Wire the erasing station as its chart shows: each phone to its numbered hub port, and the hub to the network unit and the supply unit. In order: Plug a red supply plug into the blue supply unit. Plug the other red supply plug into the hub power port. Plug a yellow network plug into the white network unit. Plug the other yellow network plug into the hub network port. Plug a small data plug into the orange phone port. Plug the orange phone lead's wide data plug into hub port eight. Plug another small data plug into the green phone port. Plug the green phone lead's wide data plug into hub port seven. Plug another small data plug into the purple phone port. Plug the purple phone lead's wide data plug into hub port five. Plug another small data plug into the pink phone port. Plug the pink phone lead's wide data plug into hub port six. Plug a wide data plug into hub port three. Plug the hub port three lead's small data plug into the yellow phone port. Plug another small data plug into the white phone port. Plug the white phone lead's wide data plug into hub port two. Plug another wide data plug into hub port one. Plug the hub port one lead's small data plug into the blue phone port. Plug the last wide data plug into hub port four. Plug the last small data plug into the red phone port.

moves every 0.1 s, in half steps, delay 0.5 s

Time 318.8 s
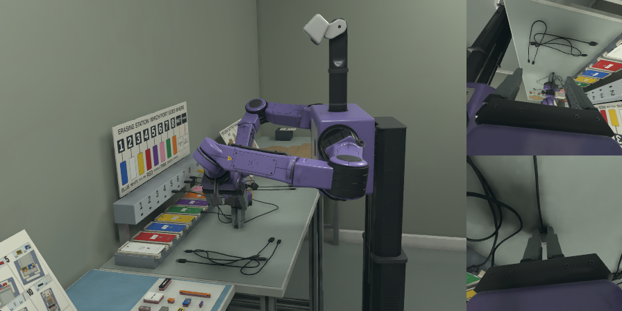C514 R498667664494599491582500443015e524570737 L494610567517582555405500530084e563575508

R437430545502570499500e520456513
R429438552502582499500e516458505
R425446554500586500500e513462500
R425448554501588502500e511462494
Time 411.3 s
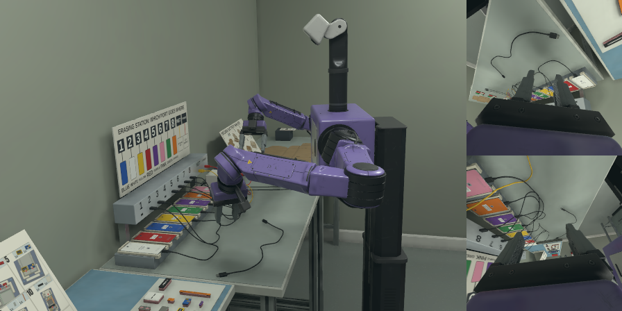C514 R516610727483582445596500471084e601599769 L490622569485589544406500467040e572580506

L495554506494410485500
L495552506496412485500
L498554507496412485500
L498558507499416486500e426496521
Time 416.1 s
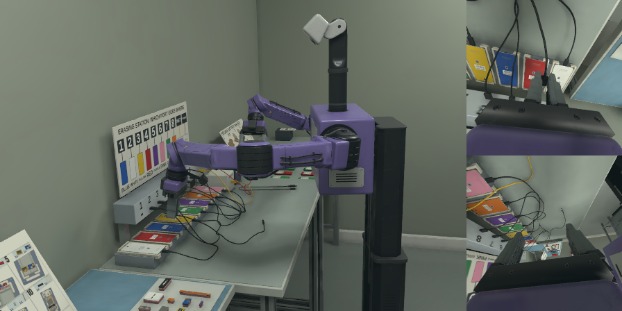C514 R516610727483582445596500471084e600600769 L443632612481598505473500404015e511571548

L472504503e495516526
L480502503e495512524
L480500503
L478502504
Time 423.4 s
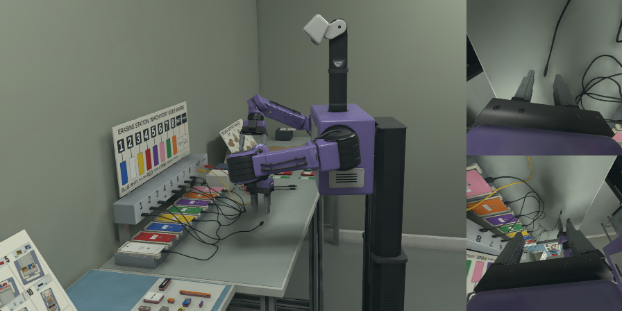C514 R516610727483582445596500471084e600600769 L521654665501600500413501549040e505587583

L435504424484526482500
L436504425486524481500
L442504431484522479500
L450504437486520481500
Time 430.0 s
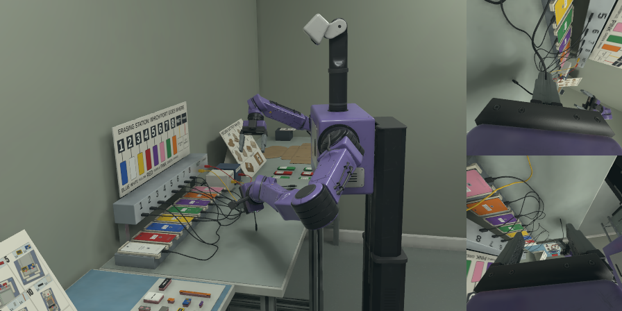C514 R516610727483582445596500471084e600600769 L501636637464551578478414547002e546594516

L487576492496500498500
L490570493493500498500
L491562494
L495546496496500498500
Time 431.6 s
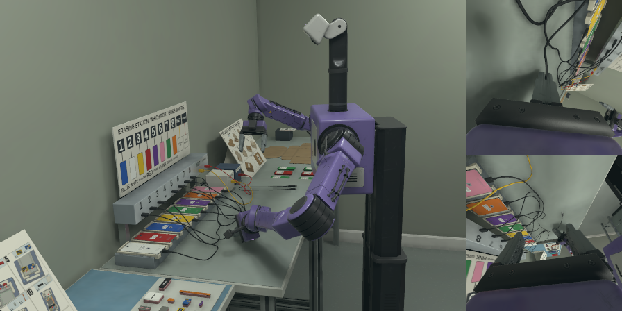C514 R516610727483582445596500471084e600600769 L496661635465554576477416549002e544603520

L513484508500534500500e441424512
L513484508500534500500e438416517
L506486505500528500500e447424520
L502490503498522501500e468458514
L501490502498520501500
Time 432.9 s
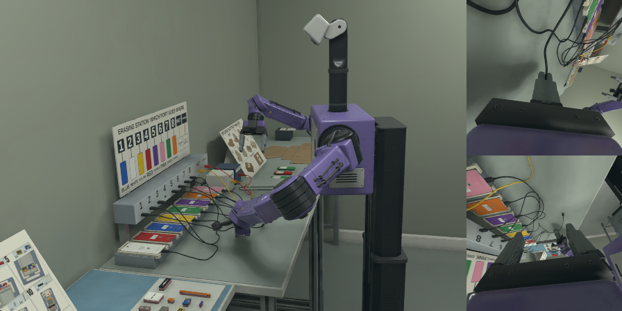C514 R516610727483582445596500471084e600600769 L500656637496555583498416555002e533591522

hold
hold
hold
R504506485502482499460
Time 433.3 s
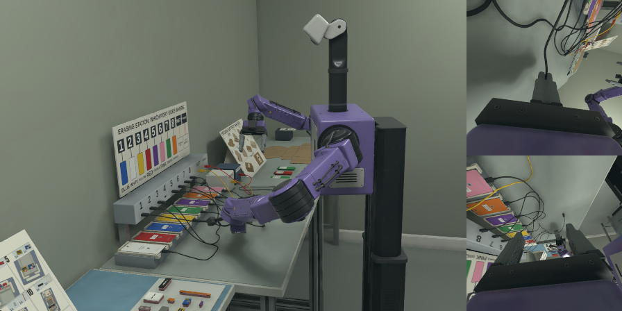C514 R516610727483582445596500471084e600600769 L501654638509554583506416554002e533593523

R507514470506462498460
R511524452509438498460e462426526
R514532442512424499489
R516536435513414500500
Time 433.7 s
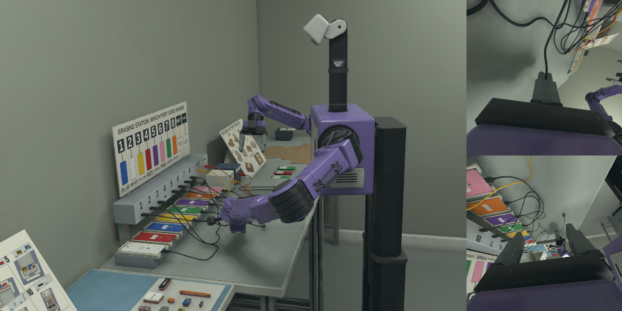C514 R516610727483582445596500471084e600600769 L502654638510554583506416554002e532593523

R517536432514410502500
R517536432514408505500
R515536434513408508500
R512536433512408509500
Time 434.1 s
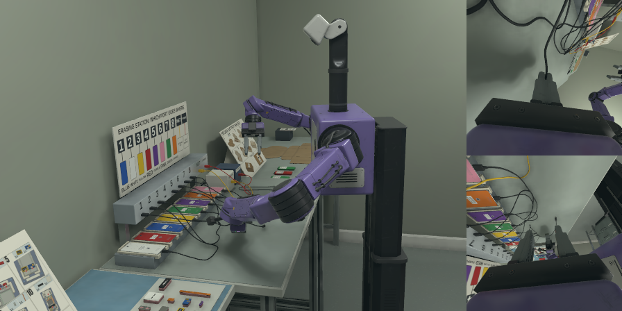C514 R517612722496584446600500493039e597595771 L502654638510554583506416554002e532593523

R511536434510408510500
R508538434508408511500
R506538435507406512500
R505536434505406514500
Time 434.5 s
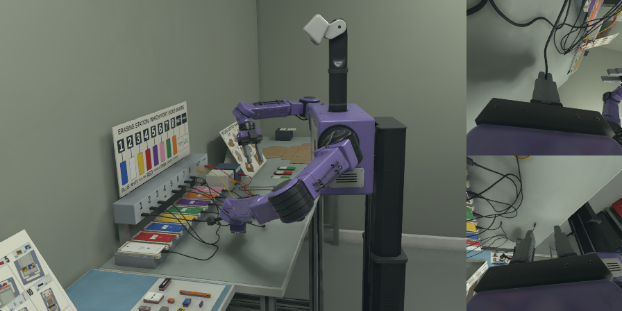C514 R519619711521588458590500543039e584573774 L502654638510554583506416554002e532593523

R505536434502406513500
R504536432501408514500
R502536433499408516500
R501536432496408515500
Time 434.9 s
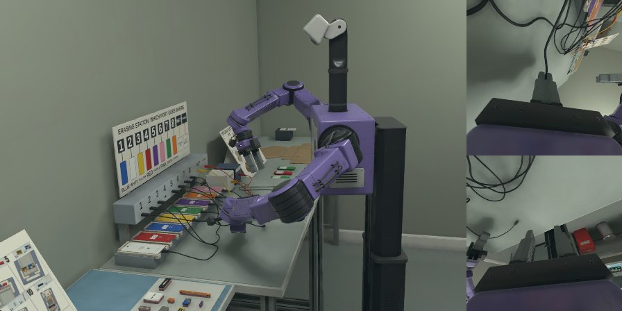C514 R521625700533592478556499583039e566555768 L502654638510554583506416554002e532593524

R500536430495406516500
R498536428492406516500e433522441
R497534427491406514500e438528444
R497534427490408513500e443534445
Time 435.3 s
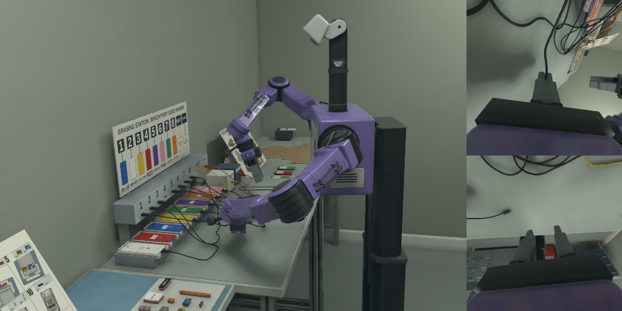C514 R522630691534594497512499599039e549549757 L502654638510554583506416554002e532593523

R498536424488408511500e447536443
R498536424487408510500e453542451
R498536424484408509500
R499542426485410506500
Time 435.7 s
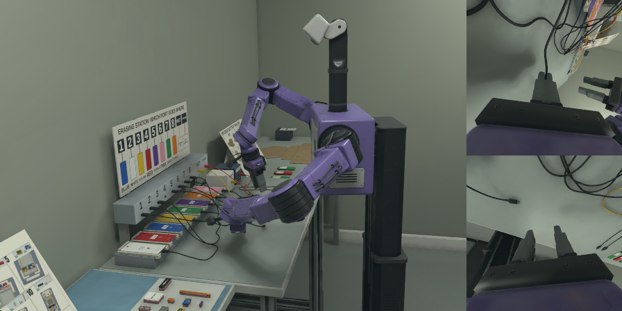C514 R522637678522597512454500589039e536549745 L502654638510554583506416554002e532593523

R500548430485418506500
R500552450490442503500
R499550473e484548489
R498536491
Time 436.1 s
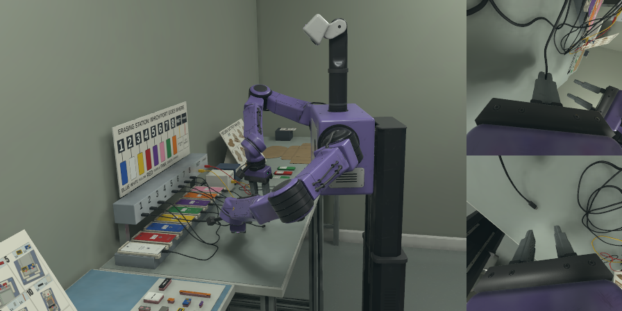C514 R521643666509599514415500553039e527555736 L502654638510554583506416554002e532593524

hold
R500506500498500501500
hold
hold
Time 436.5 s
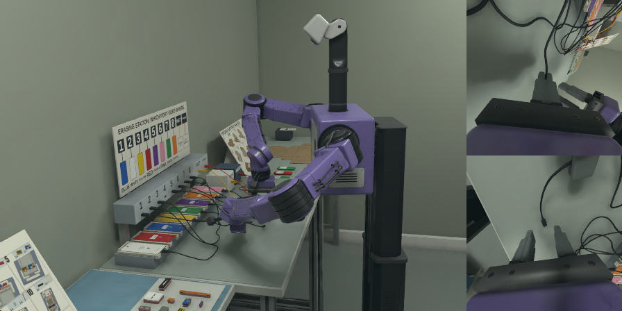C514 R521651656502599510401500514039e521563728 L502654638510554583506416554002e532593524

hold
R500506500488500501488
R501514502478500504500
R502522503468500504500
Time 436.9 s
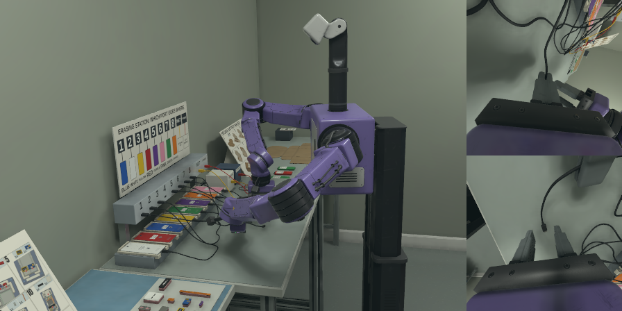C514 R521654655501600509401500511039e520567728 L502654638510554583506416554002e532593524

R504528505461500505500
R502534506461500505500
R504536505464500505500e552560579
R502534503475498504500
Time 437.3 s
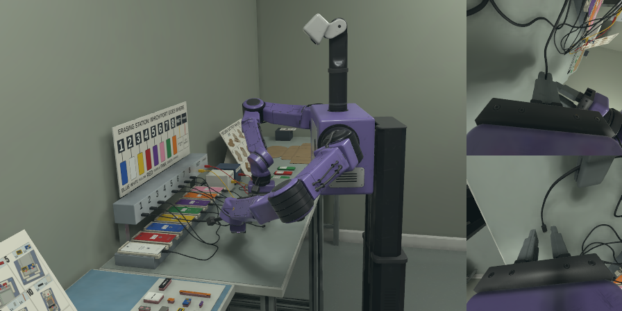C514 R521655655501600506401500511027e520568728 L502654638510554583506416554002e532593524

R501528502
R500524500
R499518498
R500512500
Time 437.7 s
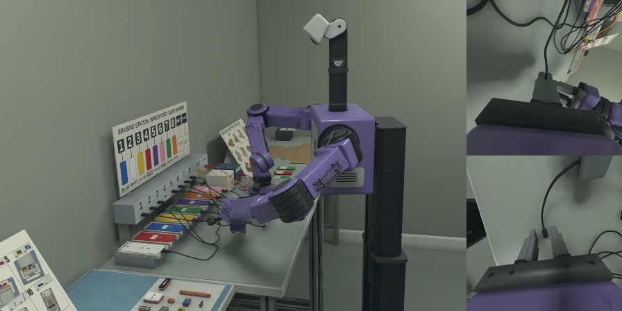C514 R522660656498599486401500511027e526575741 L502654638510554583506416554002e532593524

R500506500
hold
R500500500500500500472
R500500500
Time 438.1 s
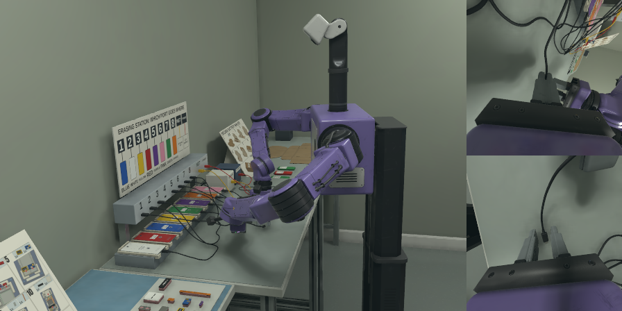C514 R522664656497597478401499510027e530581747 L502654638510554583506416554002e532593524

hold
hold
hold
hold
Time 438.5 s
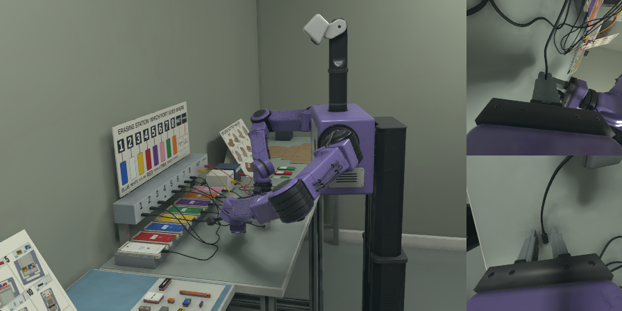C514 R522666656497597477401500510027e530582747 L502654638510554583506416554002e532593524

hold
hold
L500500500500500500522
hold
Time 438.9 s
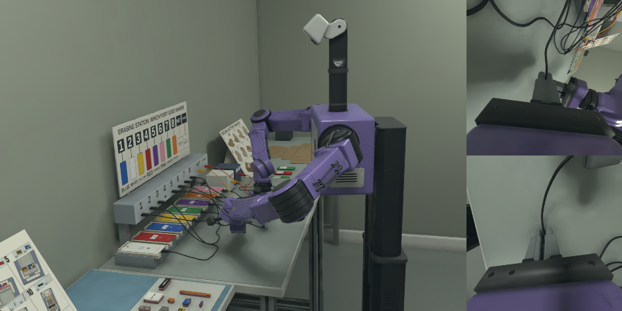C514 R522666656497597477401500510010e530582747 L502654638510554583506416554002e532593524

hold
hold
L501496494
L500488483
L497474462
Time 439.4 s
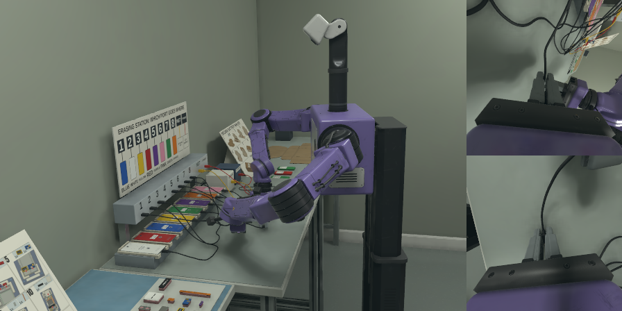C514 R522666656497597477401500510011e530582747 L502654638510554583506416554022e532593524

L493460440
L490448420495494494500
L487444410489480478500
L488440401481466462500
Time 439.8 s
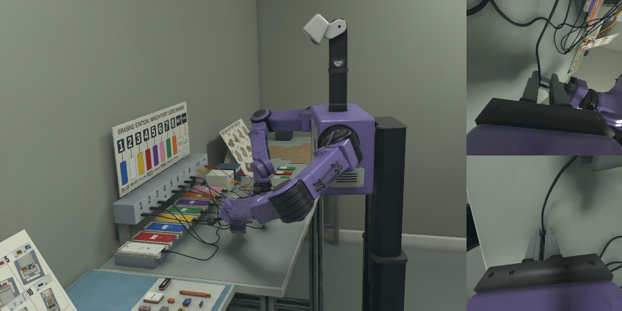C514 R522666656497597477401500510011e530582747 L502654638510554583506416554024e532593523

L487438397475456451500
L486434388473452445540
L486430382471448442540
L485428378470446440540
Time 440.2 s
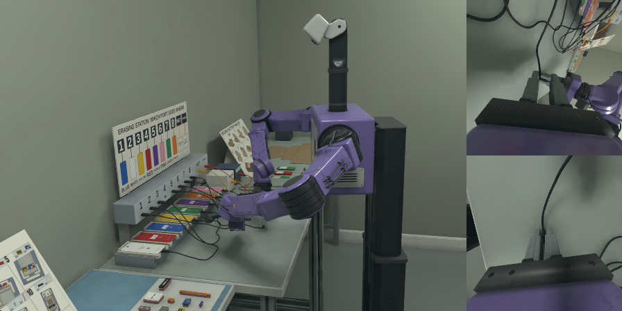C514 R522666656497597477401500510011e530582747 L500647628509555583504417555024e538589518

L486426375469446439534
L487426377469446439500
L488428381470448440500
L488432388472452443500
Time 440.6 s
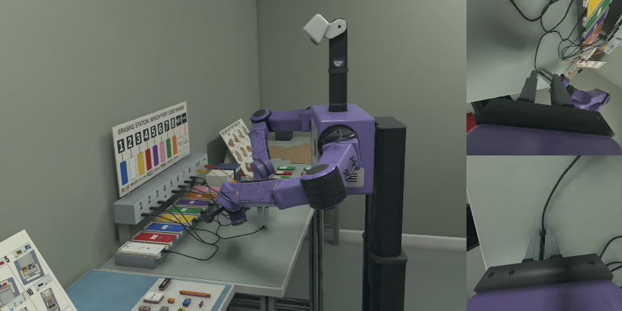C514 R522666656497597477401500510011e530582747 L498637611506564577469428562045e550581511

L490438397474456449500
L491444409478462454500
L492454423481466462500
L494464439484474469500
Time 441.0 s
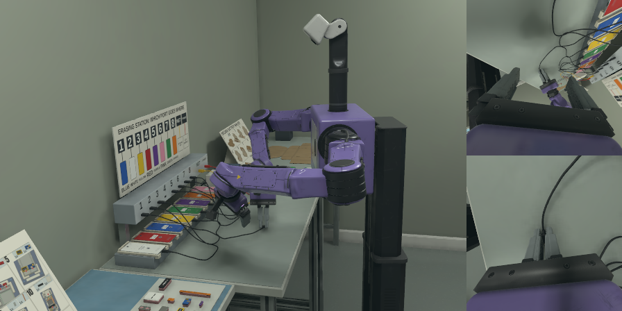C514 R522666656497597477401500510011e530582747 L496625590507574567430456556094e561577508

L496474458489482478500
L498484474492490486500
L499492488
hold
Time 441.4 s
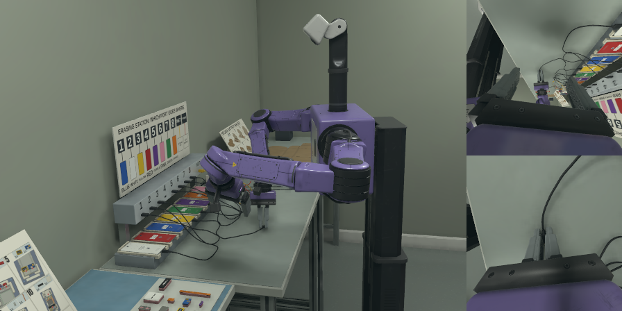C514 R522666656497597477401500510011e530582747 L494614574513580559409486539094e564576507

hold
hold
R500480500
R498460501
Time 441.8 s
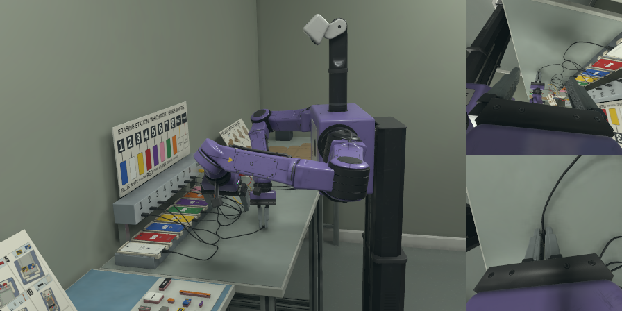C514 R522666656497597478401500510011e530582747 L494610567516582555405499530094e563576507

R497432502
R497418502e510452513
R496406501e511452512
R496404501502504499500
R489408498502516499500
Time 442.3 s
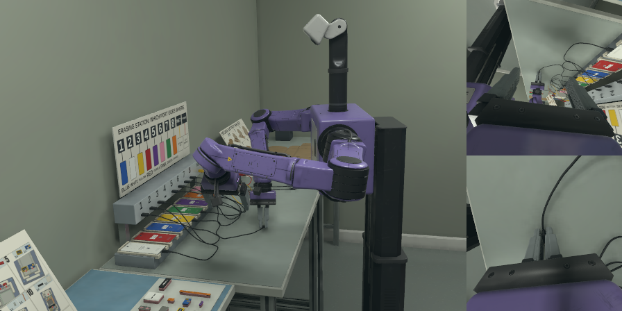C514 R522665656497597477401500510011e530582747 L494610566517582555404500530094e563575507

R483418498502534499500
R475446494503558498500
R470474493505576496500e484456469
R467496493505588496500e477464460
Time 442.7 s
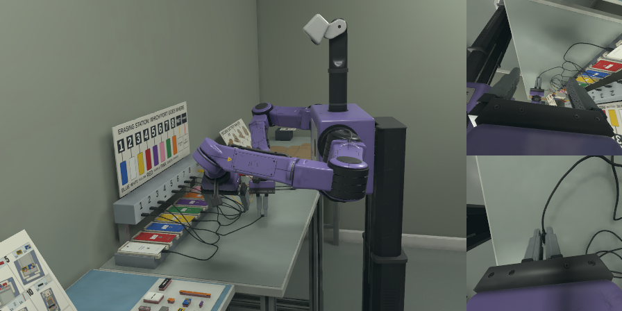C514 R521653656497597477401499511012e532575749 L494610566517582555404500530094e563576507

R466502491506592498500e475468457
R466504491504594499500
R468504491505594496500
R468504491503594498500
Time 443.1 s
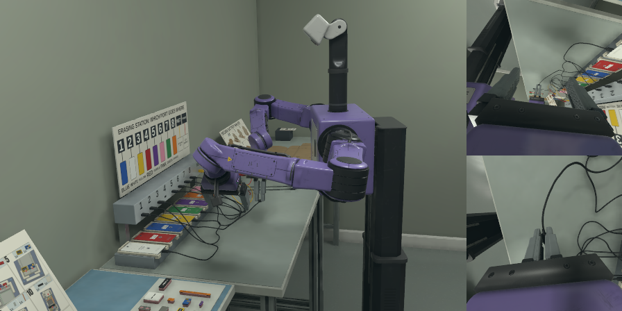C514 R519639656494598479404500526011e533565748 L494610567517582555404500530094e563576508

R470504493504594495500e481466444
R470506493502594496500e483472448
R470506493501594494500e484476449
R471506492501594494500e487474450
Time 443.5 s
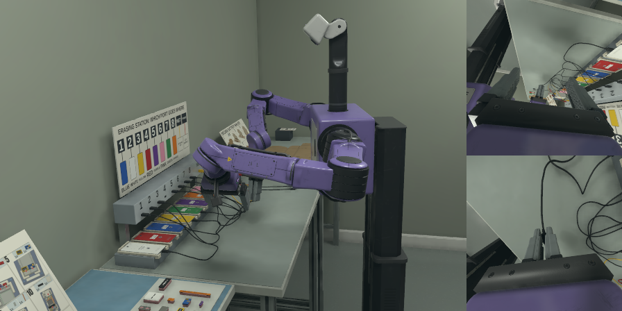C514 R514638655488598486424500565011e529559741 L494610566517582555404500530094e563576507

R470504490499594496500e490476450
R472504489499594496500e491478452
R472504489499594496500e493480455
R472504489496594495500e495482456
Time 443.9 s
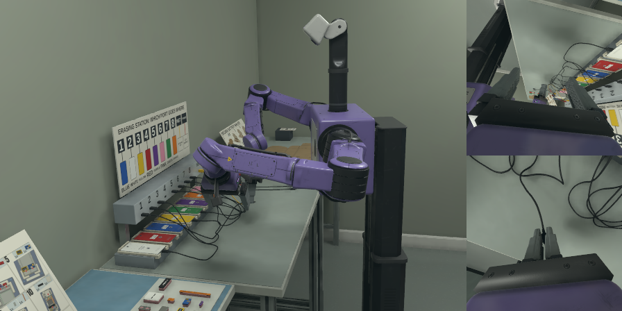C514 R508639653486599496475500597011e525553732 L494610566517582555404500530094e563576507

R472504489496594495500e495484461
R472504489495594496500e498486464
R472504489495594496500e497488467
R472506489493594498500e499488468
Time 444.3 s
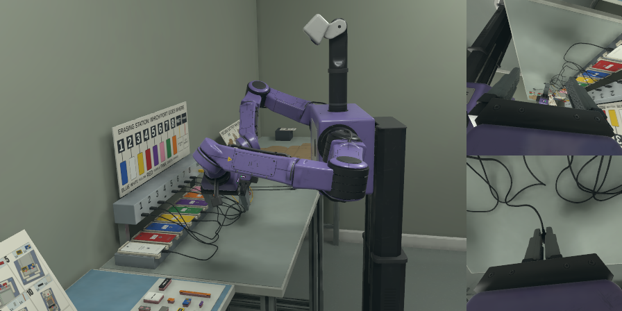C514 R503640652489599503529500596011e523549724 L494610566517582555404500530094e563576507

R472504486494594499500e499488468
R472506486494594499500
R472504486494594499500
R470504487493594500500
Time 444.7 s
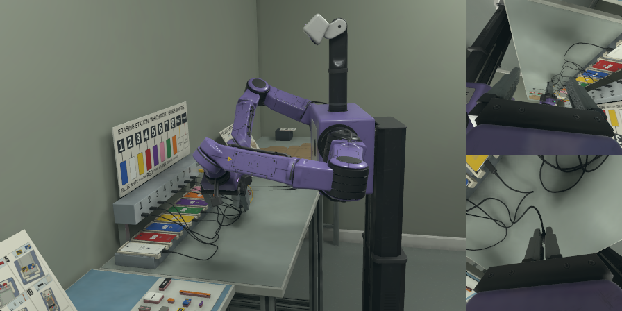C514 R499641650494600506569500572011e523547717 L494610566517582555404500530094e563575507

R469504486494594502500e503490470
R468504487494594502500
R469506486494592502500
R468504487494592505500
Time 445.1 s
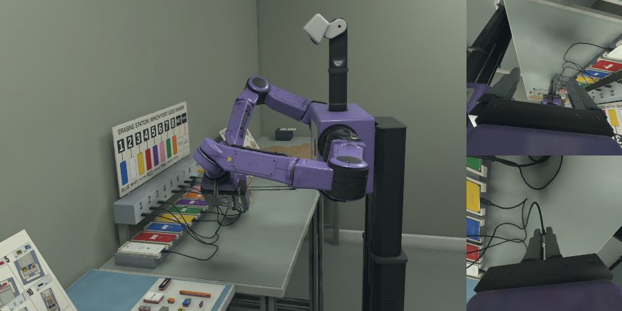C514 R494642648499600505598500519011e522545712 L494610566517582555404500530094e563575507

R468504487494594505500
R468504487496594505500e507488460
R469504489496594505500e507490457
R469504489498594507500e509490453
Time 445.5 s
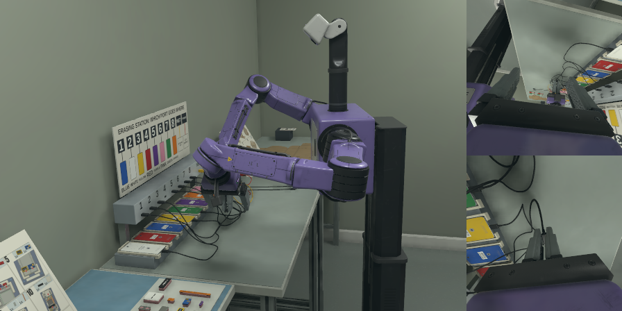C514 R489643645501600502594500466011e523543706 L494610566517582555404500530094e563575507

R469504489498594507500
R466504488498594507500
R463508491499590506500
R455524497499580506500
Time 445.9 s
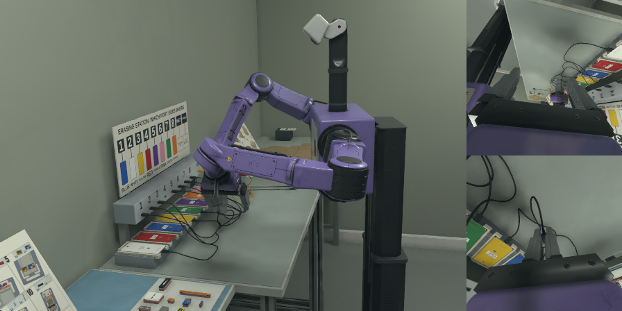C514 R483644643498600498563500422011e524541700 L494610566517582555404500530094e563575507

R444538502499564506500e483544468
R440550510501542504500e470562490
R442552513e467568503
R452548516
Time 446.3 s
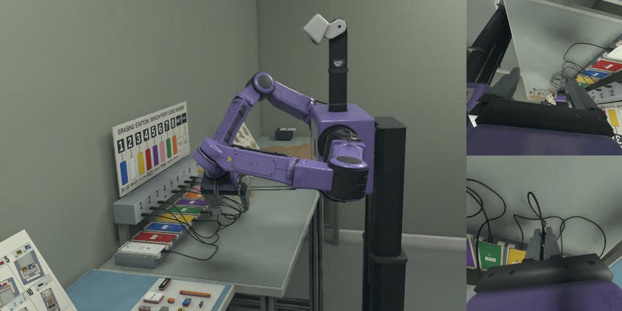C514 R478644641495600499514500401011e525539692 L494610566517582555404500530094e563575507

R461538512
R473524501
R481512484
R487504472e493528488
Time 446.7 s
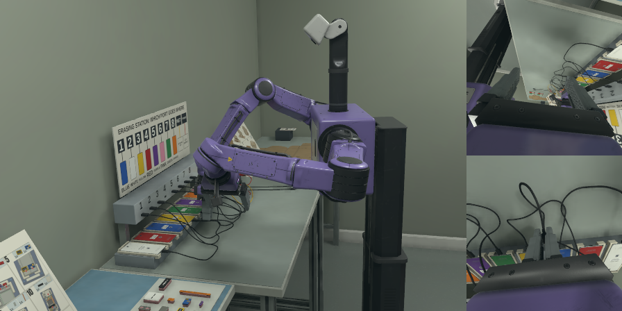C514 R471648640493600502476500403011e524545685 L494610566517582555404500530094e563576507

R486500465e493532490
R486498465e492534493
R488500471e494532492
R493500480
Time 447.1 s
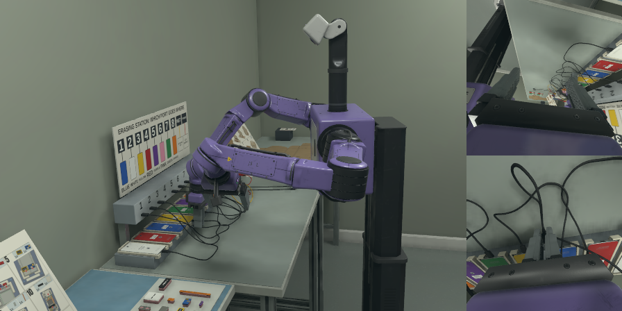C514 R463656643492600502471500404011e520554686 L494610567517582555404500530094e563576507

hold
hold
hold
hold
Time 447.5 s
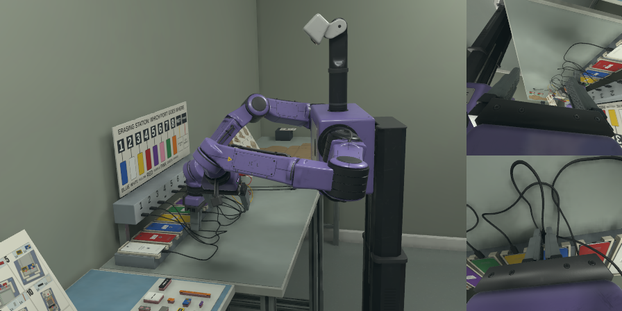C514 R460657638492600503471500404011e519559684 L494610566517582555404500530094e563575507

R494502502
R486502505
R482502506
R480500507
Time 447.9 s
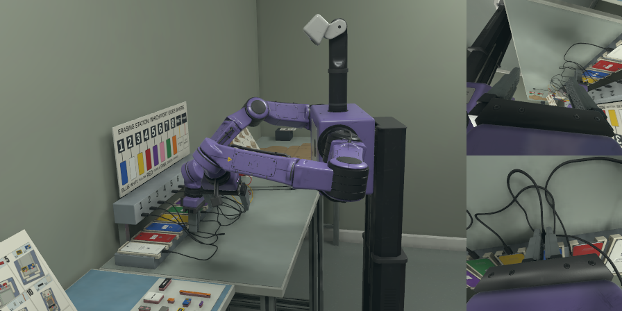C514 R459657635492600503471500404011e518561683 L494610566517582555404500530094e563576507

R480500507
R480500507
R479498506
R476498508500502503500
R476498508
